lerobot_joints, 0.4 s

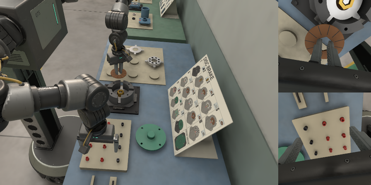R joints 112 60 -127 113 -70 3 47, 446 -435 115, 0 0 -100, -100 -5 0, 110. L joints 100 3 -107 106 -71 5 135, 440 29 112, -1 1 -100, -84 -54 0, 13. Torso joints 785. Base. Camera 583 -790 769, -2 72 -70, 99 9 6
{"right_j1.pos": 112.4, "right_j2.pos": 59.9, "right_j3.pos": -126.7, "right_j4.pos": 112.7, "right_j5.pos": -70.0, "right_j6.pos": 3.5, "right_j7.pos": 47.1, "right_grip.pos": 100, "left_j1.pos": 99.7, "left_j2.pos": 3.1, "left_j3.pos": -107.4, "left_j4.pos": 106.2, "left_j5.pos": -71.5, "left_j6.pos": 5.2, "left_j7.pos": 135.4, "left_grip.pos": 12, "t1.pos": 785.5, "forward.pos": 0.0, "left.pos": 0.0, "turn_left.pos": 0.0}

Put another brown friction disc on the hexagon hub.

{"right_j1.pos": 112.3, "right_j2.pos": 59.8, "right_j3.pos": -126.7, "right_j4.pos": 112.7, "right_j5.pos": -69.9, "right_j6.pos": 3.4, "right_j7.pos": 47.3, "right_grip.pos": 100, "left_j1.pos": 98.7, "left_j2.pos": -9.8, "left_j3.pos": -108.7, "left_j4.pos": 87.3, "left_j5.pos": -70.4, "left_j6.pos": 9.6, "left_j7.pos": 130.2, "left_grip.pos": 14, "t1.pos": 786.6, "forward.pos": 0.0, "left.pos": 0.0, "turn_left.pos": 0.0}
